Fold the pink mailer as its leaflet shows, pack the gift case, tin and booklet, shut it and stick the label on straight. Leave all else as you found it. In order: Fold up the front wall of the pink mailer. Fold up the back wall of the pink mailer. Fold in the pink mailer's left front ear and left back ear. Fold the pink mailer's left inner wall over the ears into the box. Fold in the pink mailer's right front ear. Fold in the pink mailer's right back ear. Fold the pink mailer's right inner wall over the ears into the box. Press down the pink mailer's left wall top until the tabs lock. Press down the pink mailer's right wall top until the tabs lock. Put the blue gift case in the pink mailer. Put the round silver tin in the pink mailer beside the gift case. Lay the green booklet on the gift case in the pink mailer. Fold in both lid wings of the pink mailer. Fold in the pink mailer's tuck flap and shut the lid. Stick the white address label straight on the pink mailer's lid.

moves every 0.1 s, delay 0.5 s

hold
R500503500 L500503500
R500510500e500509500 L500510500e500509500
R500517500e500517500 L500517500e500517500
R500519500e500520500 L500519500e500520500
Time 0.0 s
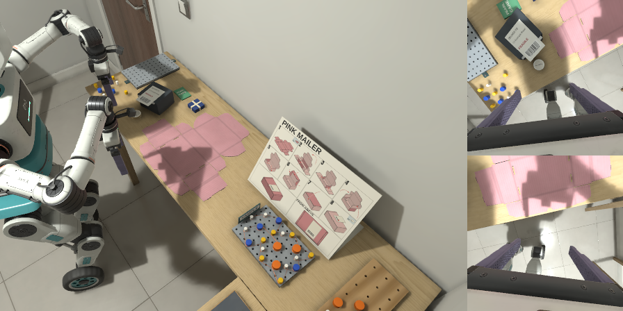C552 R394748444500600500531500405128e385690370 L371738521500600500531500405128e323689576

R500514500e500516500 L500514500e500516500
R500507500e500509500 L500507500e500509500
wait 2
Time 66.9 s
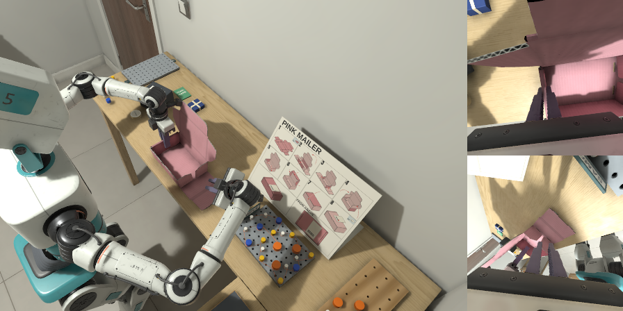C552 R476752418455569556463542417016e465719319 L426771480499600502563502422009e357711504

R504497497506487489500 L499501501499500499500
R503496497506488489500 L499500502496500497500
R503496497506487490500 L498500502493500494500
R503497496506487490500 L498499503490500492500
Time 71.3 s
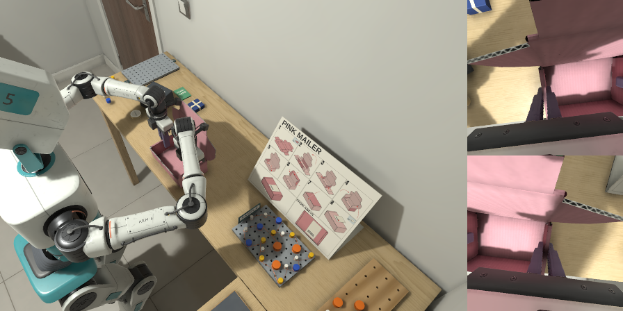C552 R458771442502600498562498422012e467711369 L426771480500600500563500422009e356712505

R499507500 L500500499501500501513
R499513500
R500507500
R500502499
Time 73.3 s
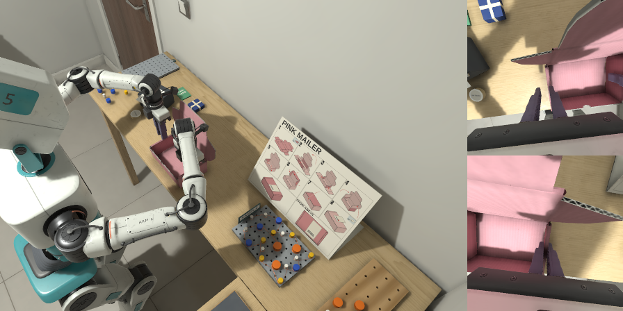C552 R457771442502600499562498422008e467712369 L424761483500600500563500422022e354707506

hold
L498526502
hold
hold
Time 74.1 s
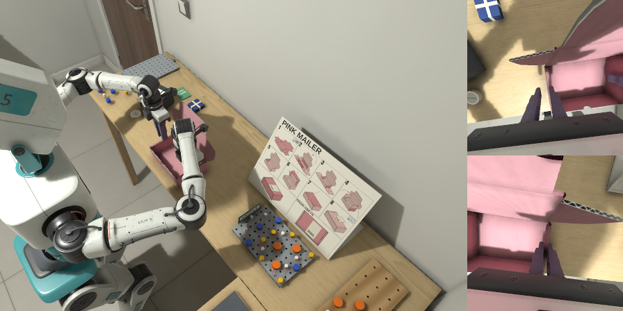C552 R457771442502600499562498422008e467712369 L424762483503600499562497422021e352708507

L499509501
L499509501
hold
hold
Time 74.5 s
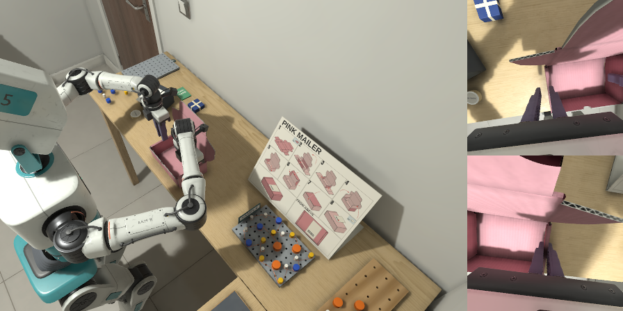C552 R457771442502600499562498422008e467712369 L424762483503600499562497422021e352708507

hold
hold
hold
R501501501
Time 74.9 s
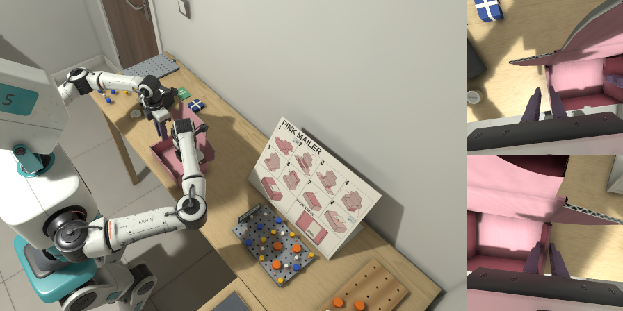C552 R457772441502600498563497422023e467712369 L424762483501600499562499422022e353708506

R502501502
hold
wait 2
R501500500500500500486
R501498500500500500477
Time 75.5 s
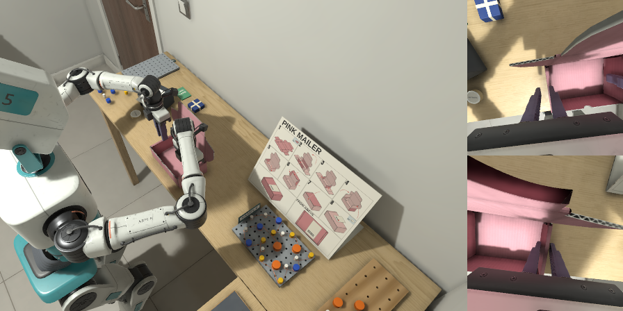C552 R457772441502600497563496422023e467712370 L424762483501600500562499422022e353708506

hold
R501498500
hold
R501502500
R501509500
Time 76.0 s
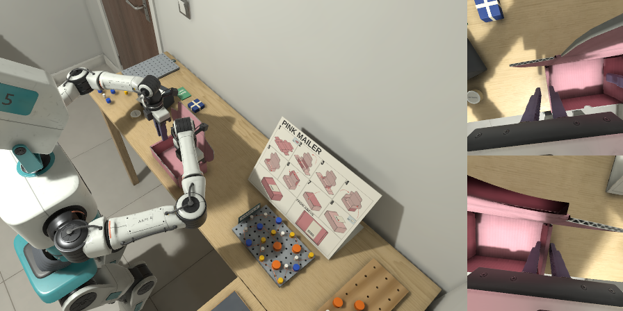C552 R458771442502600498563497422023e467711370 L424762483501600500562499422022e353708506

R501514500
R501507500
R501503500
R501502500
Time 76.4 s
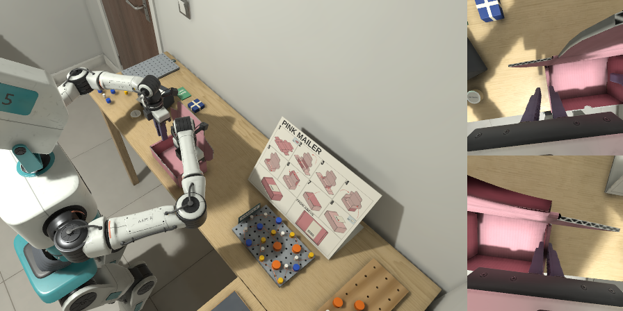C552 R458771442502600498563497422008e467711369 L424762483501600500562499422022e353708506

R501501500
hold
hold
L499501501500500501503
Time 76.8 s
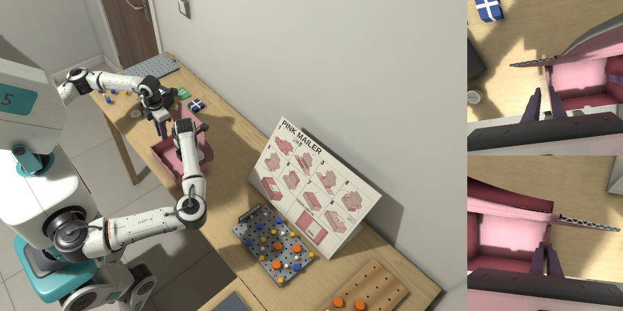C552 R458771442501600499563498422008e467712369 L424762483501600500562499422022e353708506

L499492501500500501504
L499482500500499500500
L500478499500499498500
L501485497498498495503
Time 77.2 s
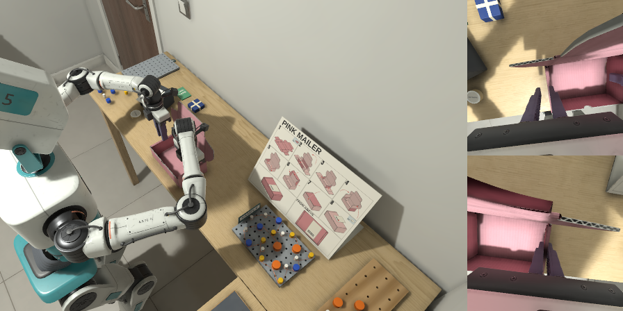C552 R458771442501600499563498422008e467712369 L424762483501600500562499422022e353708506

L502493494495496491495
L502498492492494488500
L502499491491494486492
L502499491491494486500
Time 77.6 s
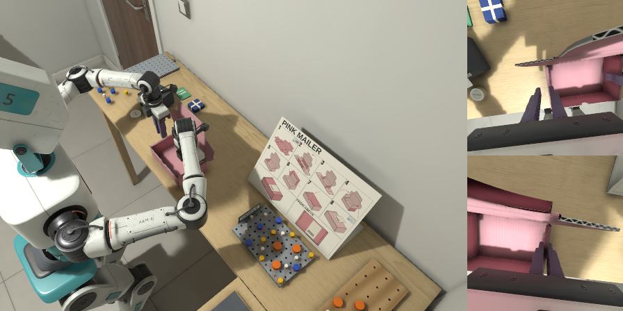C552 R458771442501600499563498422008e467712369 L424757483501600499563499422026e353706506

R500502499 L503498492492494487500
L503498492492495488500
L502498492492496489495
L501498493491496489500
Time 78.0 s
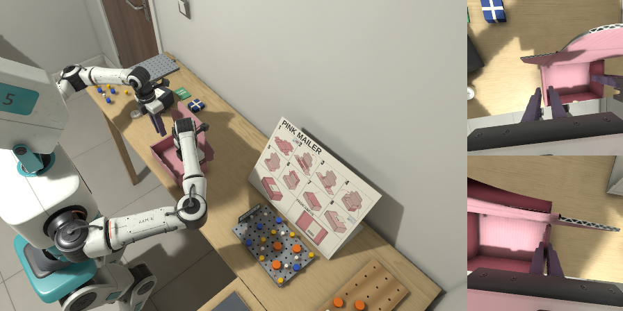C552 R458771442501600499563498422008e467712369 L425754480520598490567479429018e343708511

L501498493491496489500
L502497493491496490500
L503497493491496490496
L502498493491496489500
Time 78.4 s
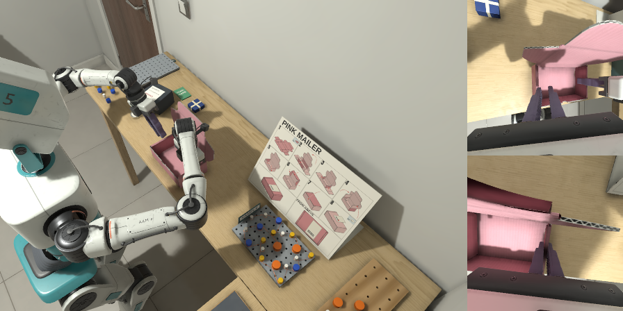C552 R458771442501600499563498422008e467712369 L426753477537591482567460437013e335713514

L502497492491496489500
L502497493490496489500
L502497494489496488493e474511497
L501498494488496488500e473510496
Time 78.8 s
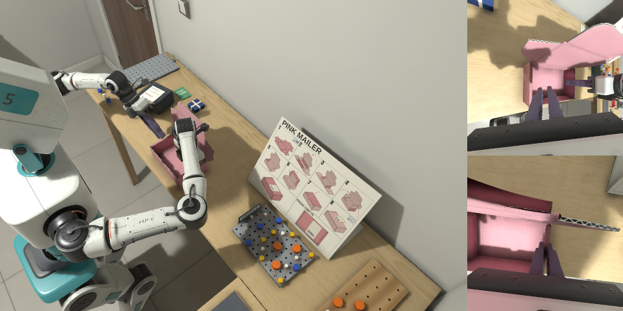C552 R458771442501600499563498422008e467712369 L426751473552581473563442448007e324718515

L501497494488497488500e476511495
L502497493490498490500e482509496
L504498490493498492500
L510502482496499496500
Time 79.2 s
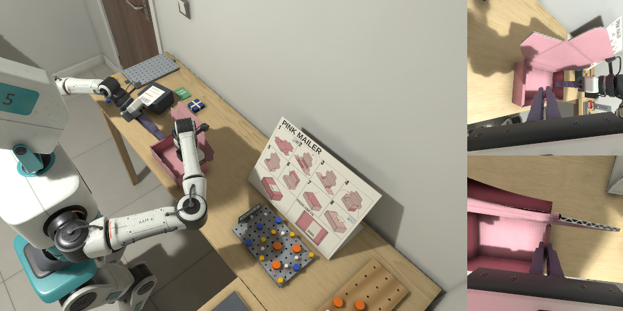C552 R458771442501600499563498422008e467712369 L427750470569564465553423464000e311725515

L517506473
L521507469
L522508468
L522509468
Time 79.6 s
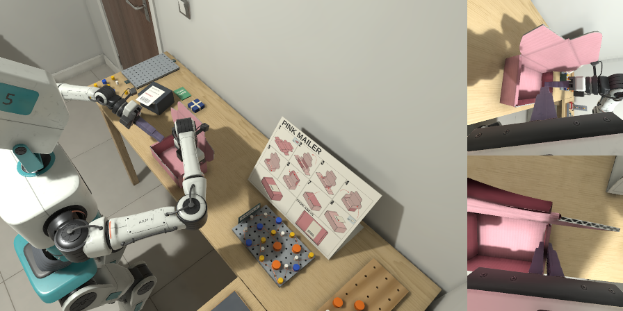C552 R458771442501600499563498422008e467712369 L428749467578548460542412477000e304728513

L522509468
L522509469
L521510470
L516509476
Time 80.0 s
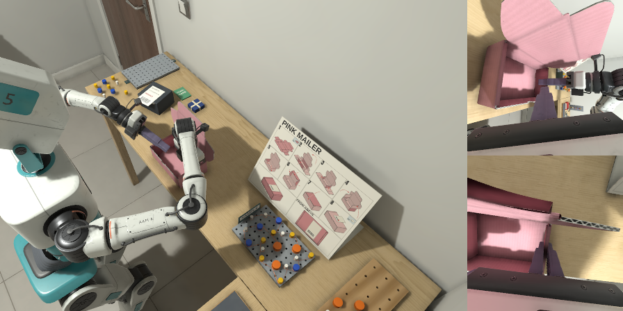C552 R458771442501600499563498422008e467712369 L435751455579545459540411479000e312733513

L511505484
L505503492
hold
L500500500
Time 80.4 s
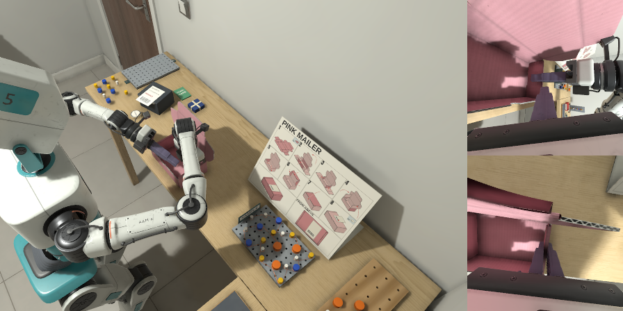C552 R458771442501600499563498422008e467712369 L445755441579546459541411479000e328740509

hold
hold
L500503500
L500507500
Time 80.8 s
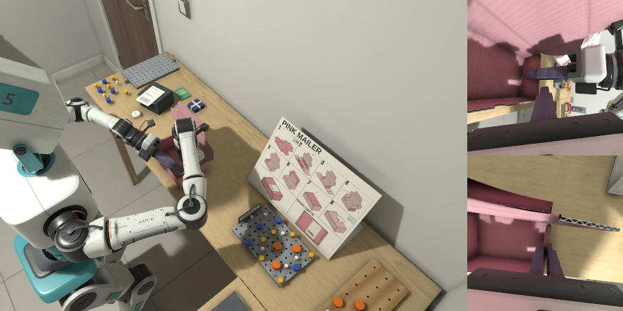C552 R458771442501600499563498422008e467712369 L449757435579546459541411479000e337745505

R500505500498500499500 L500512500
R500509500 L500514501
R500513500 L500518501
R500517499 L500523501
R500518499 L500524501
R500516500498500499510
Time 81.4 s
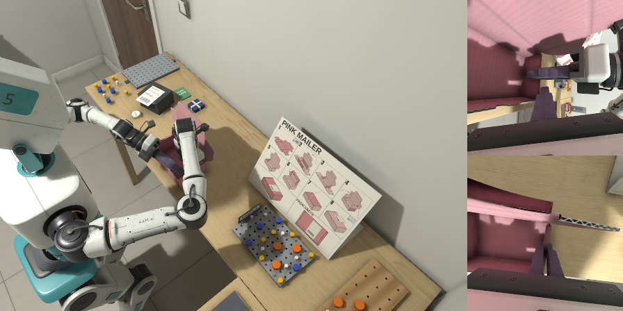C552 R458771442501600499563498422008e467712369 L449759435579545459540411479000e336745505

R500510500
R500504500
R500503500
R501497501
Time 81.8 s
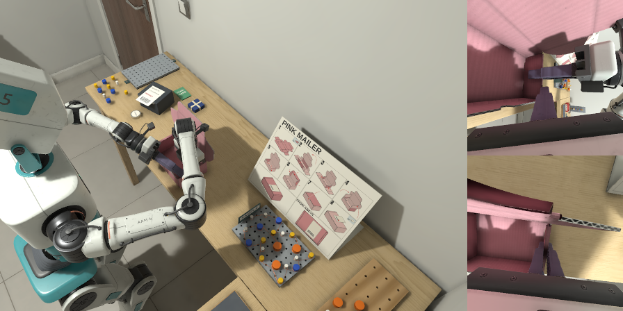C552 R458772442501600499563498422009e467712369 L449760435581542459536409480000e334748504

R502499500500500500491
hold
hold
hold
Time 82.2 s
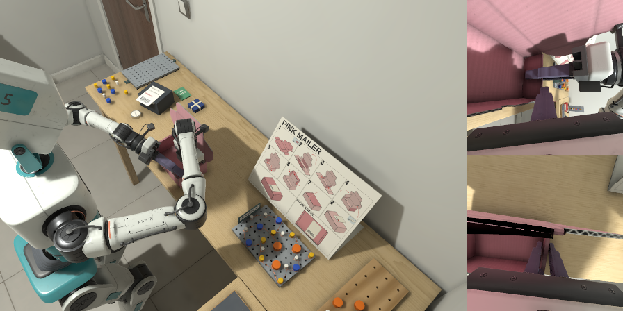C552 R457773442501600497563497422019e467712369 L449760434582540458535408481000e334748504

hold
hold
hold
R501501501500500500511 L500515501
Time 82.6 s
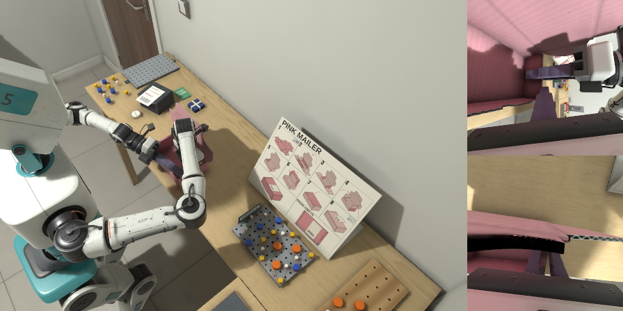C552 R458772442502600497562497422019e467712369 L449760434581540458535408481000e334748504

L500509501
L500508501
R501498501e500494501
R500486501501500501500 L500508501
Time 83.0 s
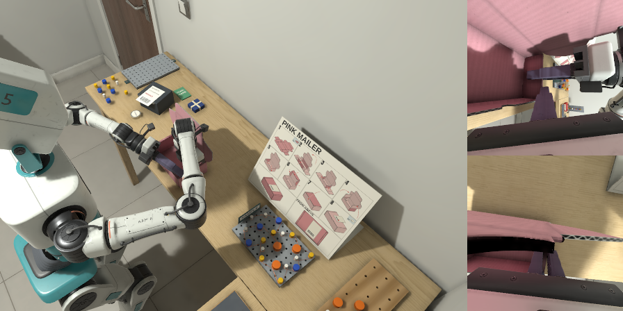C552 R458772442502600498562497422011e467712369 L449760434581540458535408481000e334748504

R500474501502500502500
R501470500502500502500
R501472499
R504483495
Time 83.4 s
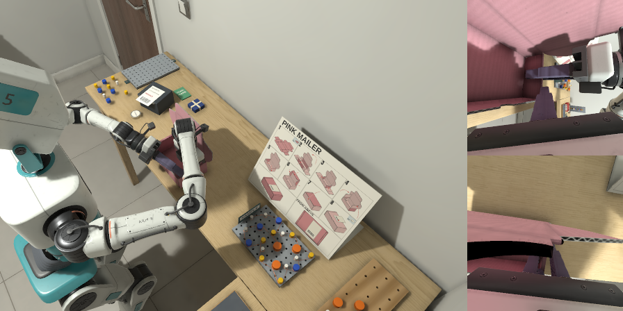C552 R458772442502600498562497422022e467711369 L449760435580543459538410480000e335747504

R507496493
R506506494
R503511497
R501513499
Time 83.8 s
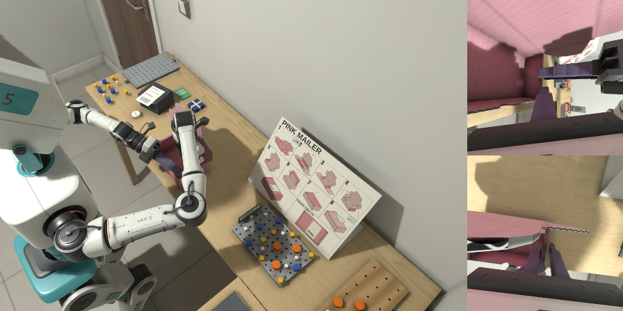C552 R458760442500600500563500422022e467706368 L449760435580543459538410480000e335747504

R500514500
R500514501
R501518500
R501522500
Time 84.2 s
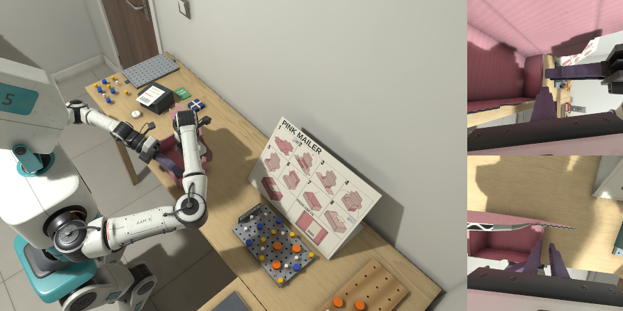C552 R460760439500600500562500422022e468705366 L449760434580543459538410480000e335747504

R501525500
R501526499
hold
hold
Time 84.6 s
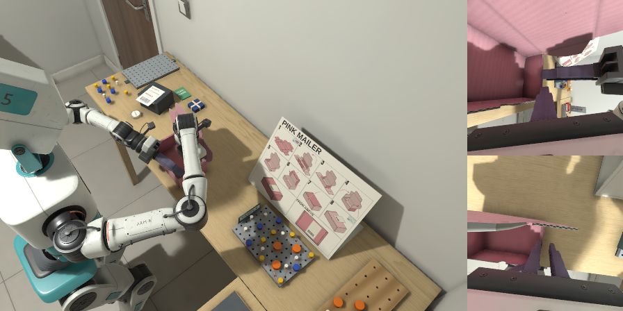C552 R460762439500600502563501422021e468707365 L449760435580544459538410479000e335747504

R501515500 L500502500
R501504500 L499497502
R501493500 L495489508
R501485500 L491482514
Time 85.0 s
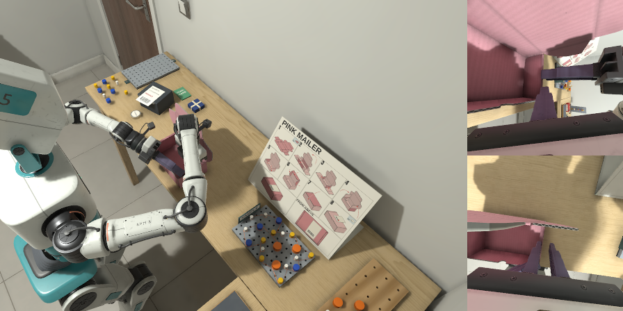C552 R460762439499600502563502422021e468708365 L449760435580544459538410479000e335747504

R500486500 L492487510
hold
R500500500 L501500500
L501500500
